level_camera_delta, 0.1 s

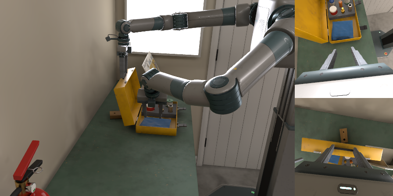R -120 464 1467, 0 100 0, 11 0 99, 80. L 43 573 1170, 6 87 50, 99 0 -11, 60. Base. Camera 738, 1 38 92, 100 -3 0

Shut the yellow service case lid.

R529491495500500502490 L499500500 B500500500
